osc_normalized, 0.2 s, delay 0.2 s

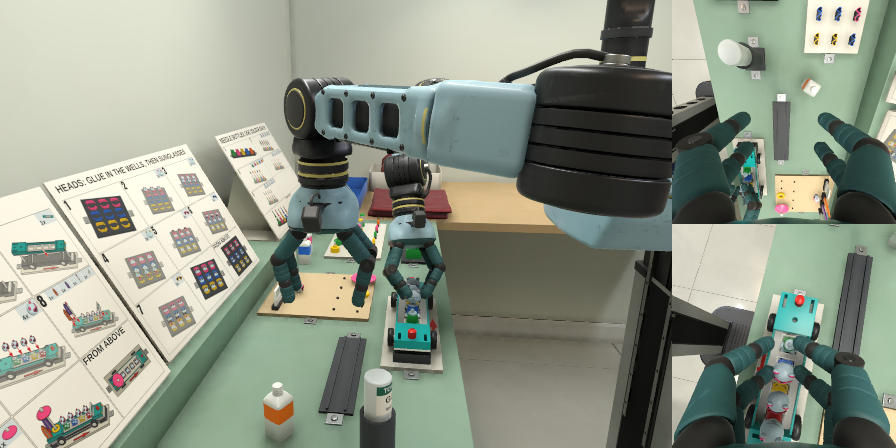R 340 6 93, -11 46 -88, 97 23 0, 18, tips 18 -17 131, 19 17 131, -19 18 131, -19 -18 131. L 453 259 202, 0 0 -100, 100 2 0, 69, tips 19 43 131, 19 -43 131, -19 -43 131, -19 43 131. Base. Camera 345 814 450, 16 -95 -28, -99 -16 -1

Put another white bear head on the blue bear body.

[-0.001, 0.002, -0.018, 0.000, 0.000, 0.000, 0.68, 0.000, 0.000, 0.000, 0.000, 0.000, 0.000, 0.000, 0.000, 0.000, 0.000, 0.000, 0.000, 0.000, 0.000, 0.000, 0.000, 0.000, 0.000, -0.24, 0.000, 0.000, 0.000, 0.000, 0.000, 0.000, 0.000, 0.000, 0.000, 0.000, 0.000, 0.000, 0.000, 0.000, 0.000]
